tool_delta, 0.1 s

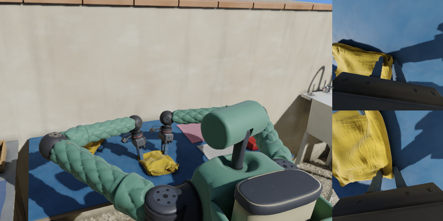R 38 918 1417, -3 97 -23, -38 20 90, 31. L -97 919 1357, 19 97 -13, -38 20 90, 25. Base. Camera 1736, 2 41 91, 100 -5 0

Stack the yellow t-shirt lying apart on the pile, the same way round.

R500493505505500501472 L500493504505500500475 B500500500
